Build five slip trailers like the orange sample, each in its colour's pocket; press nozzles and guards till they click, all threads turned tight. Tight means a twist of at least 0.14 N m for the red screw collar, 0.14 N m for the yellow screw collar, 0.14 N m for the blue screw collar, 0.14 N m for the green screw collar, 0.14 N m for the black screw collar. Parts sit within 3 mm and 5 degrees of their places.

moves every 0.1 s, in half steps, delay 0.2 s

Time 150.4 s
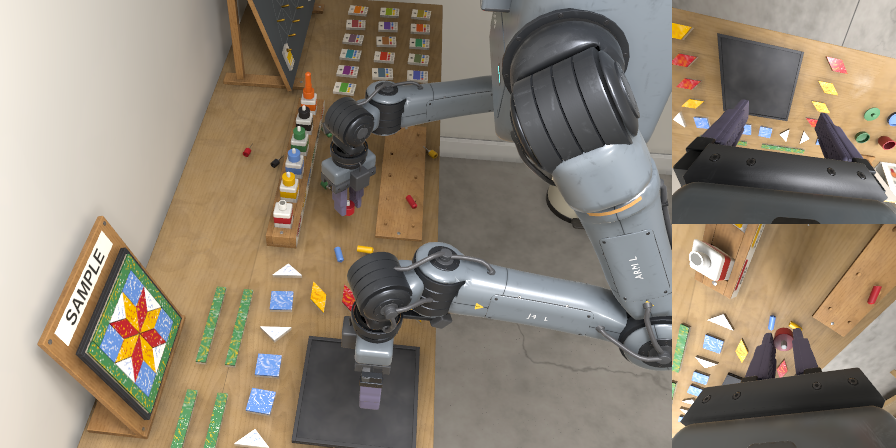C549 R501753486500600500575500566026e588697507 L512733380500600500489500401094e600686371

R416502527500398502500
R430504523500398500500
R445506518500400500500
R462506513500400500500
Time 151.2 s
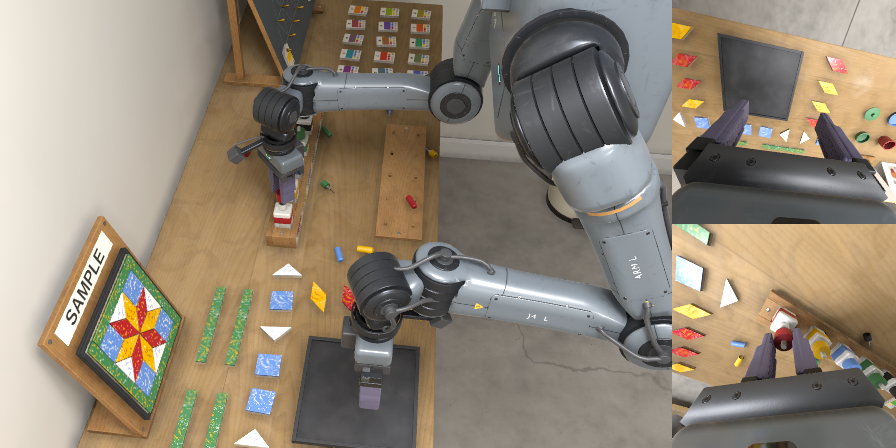C549 R471755496500600500436500577026e552696505 L512733380500600500489500401094e600686371

R502504500500480498500
hold
hold
hold
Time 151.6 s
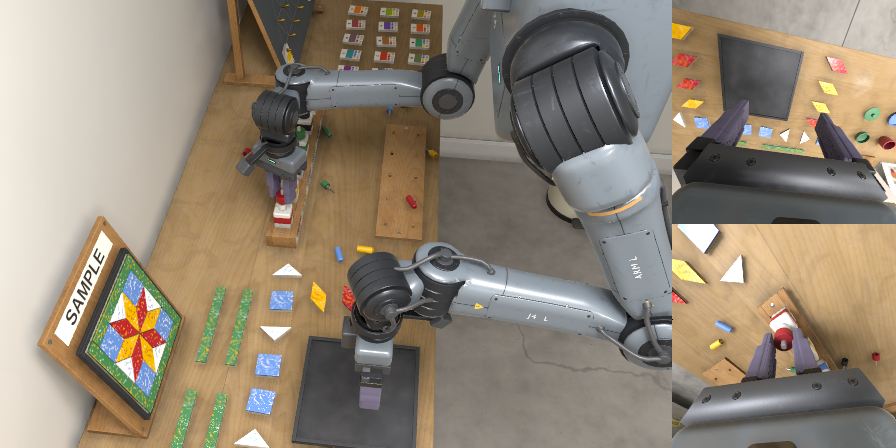C549 R471756496500600500415500552026e549695507 L512733380500600500489500401094e600686371

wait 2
R500502498
R500506498499500502500
R500508498
R500510500
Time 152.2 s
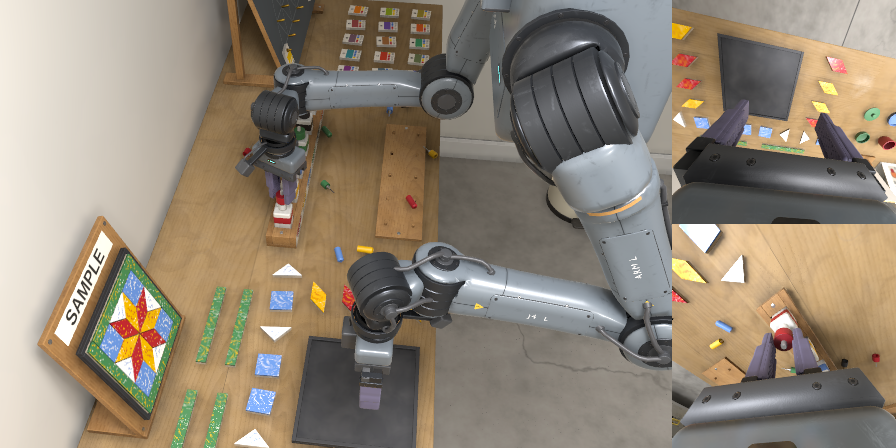C549 R471756495500600500415500552026e549695507 L512733380500600500489500401094e600686371

R498510500
R498508500
hold
hold
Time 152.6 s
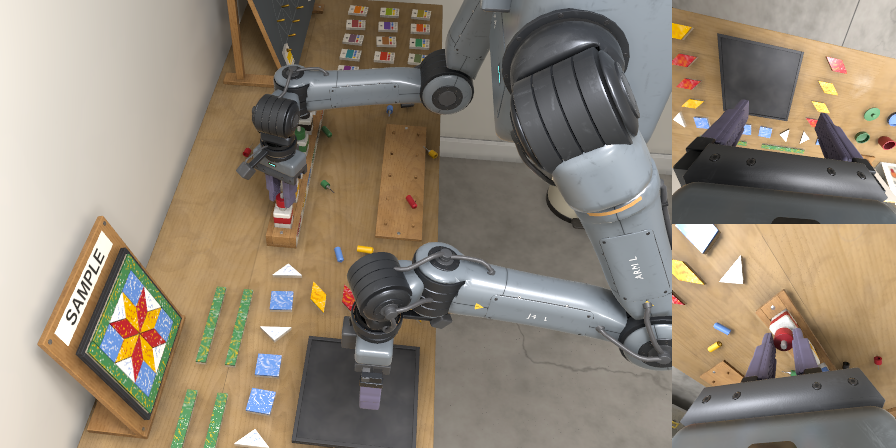C549 R471759495499600500415500552026e549695511 L512733380500600500489500401094e600686371

hold
R502504500
R502506500
R500506500e491498513
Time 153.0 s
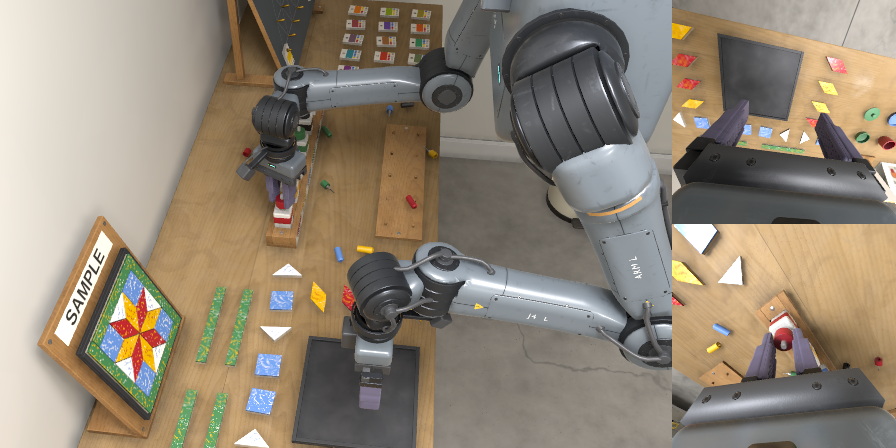C549 R471759495499600499415500552026e549695511 L512733380500600500489500401094e600686371

R498504500500508500500e492498510
R498504500500546500500e506502499
R502504500500588500500
R502504500500608502500
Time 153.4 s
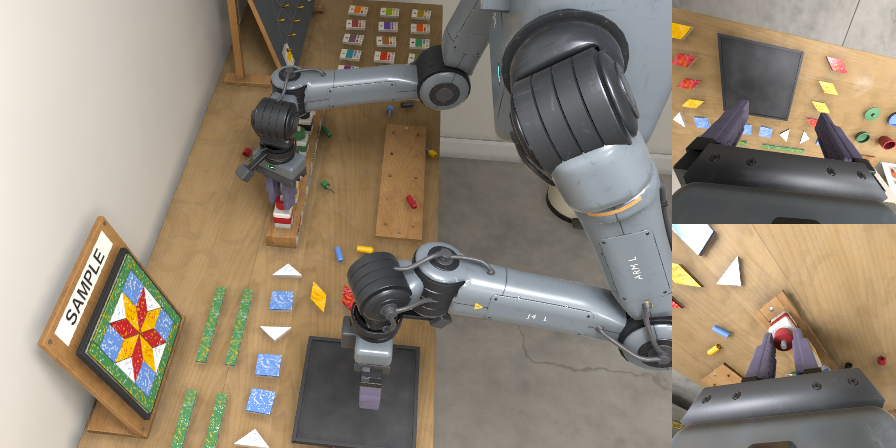C549 R471760495500600500419500558026e548695513 L512733380500600500489500401094e600686371

R502504500500612500500
R502504500500612500500
R502504500500612500500
R502504500500612500500
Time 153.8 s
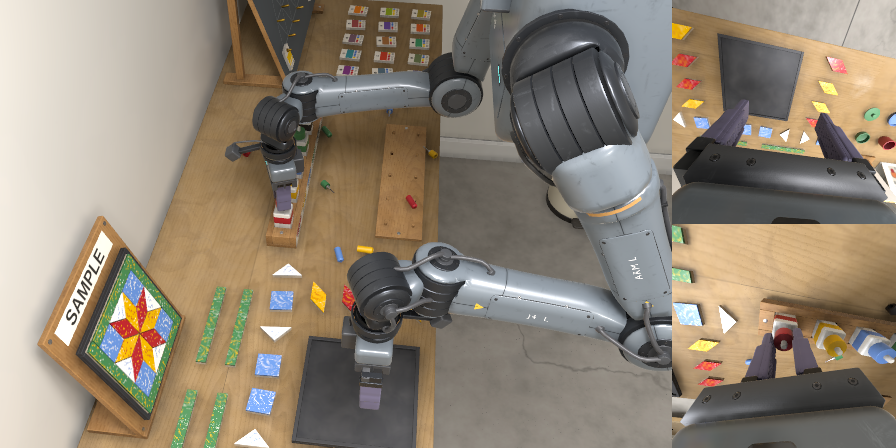C549 R471760495500600500486500599026e553696509 L512733380500600500489500401094e600686371

R502504500502612500500
R502504500500612500500
R502504500500612500500
R502504500500612500500
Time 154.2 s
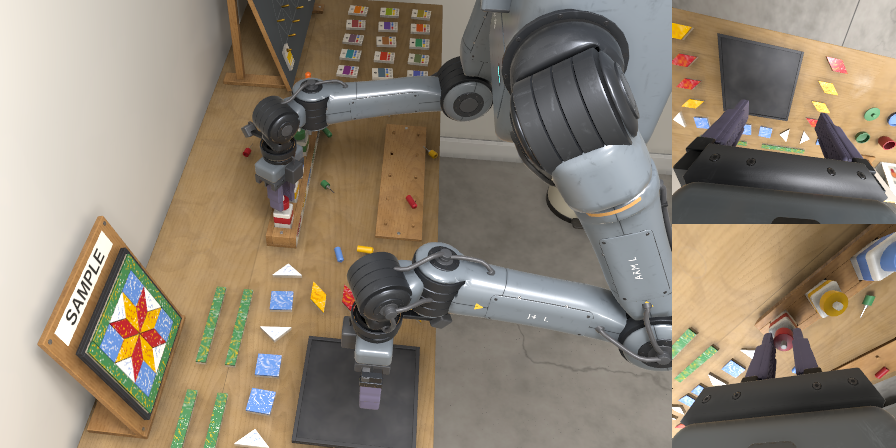C549 R471760495500600500565500576026e558697508 L512733380500600500489500401094e600686371

R502504500500612500500
R500504500500612498500
R500504500500612498500
R502504500500612500500
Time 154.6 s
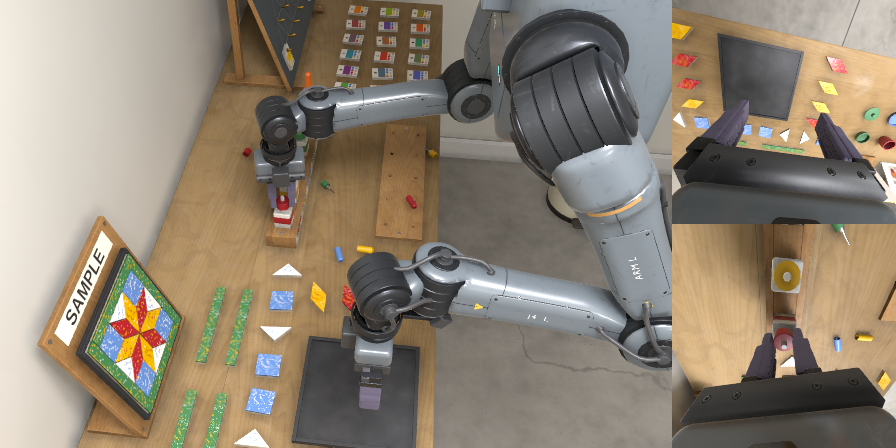C549 R471760495500600500600500500026e560698507 L512733380500600500489500401094e600686371

R502504500500612500500
R502504500500612500500
R502504500500612500500
R500504500500612500500
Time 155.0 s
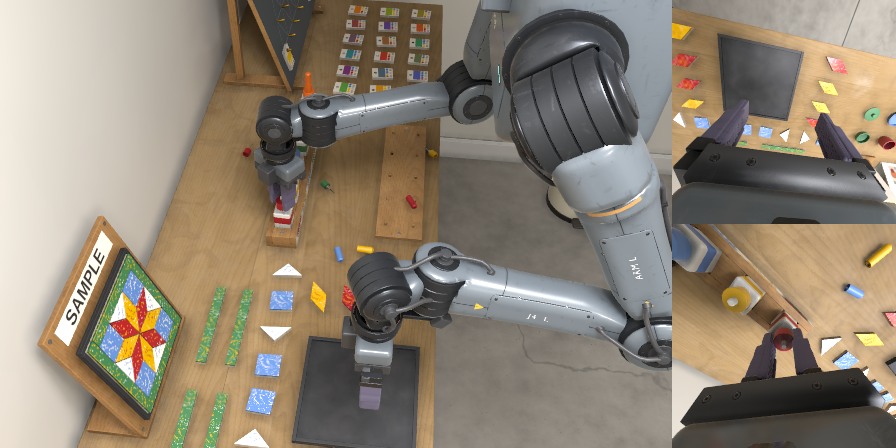C549 R471760495500600500566500425026e560698506 L512733380500600500489500401094e600686371

R500504500498612500500e479494482
R500504500500612500500
R500504500500612500500
R500504500498612500500
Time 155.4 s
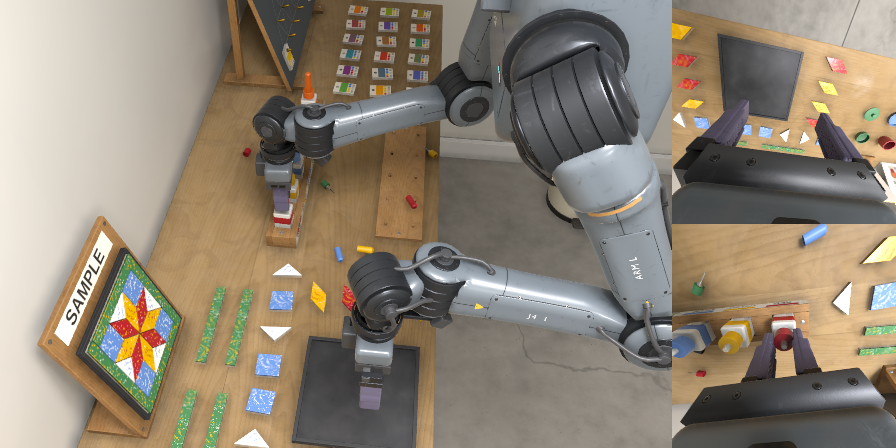C549 R471760495500600500487500401026e558697504 L512733380500600500489500401094e600686371

R500504500500612500500
R500504500500612500500
R500504500500610500500e488494474
R500504500500598500500e496496484
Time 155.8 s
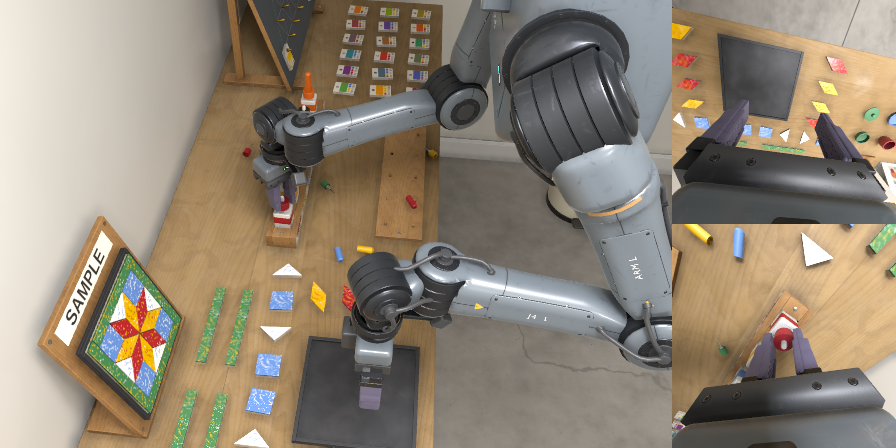C549 R471761495500600500417500445026e552696500 L512733380500600500489500401094e600686371

R502504500499580502500e503498489
R502504500500546502500
R500502500500516500500
hold
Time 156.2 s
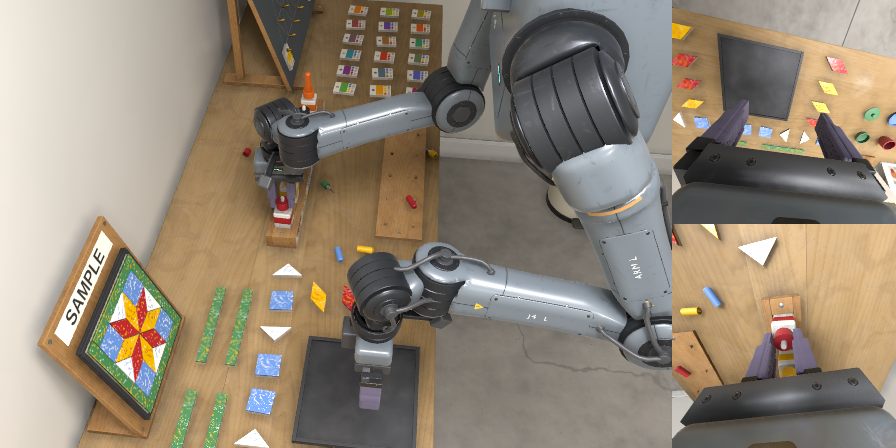C549 R471761495500600500400500508026e551695497 L512733380500600500489500401094e600686371

hold
R500502500500500500513
hold
hold
hold
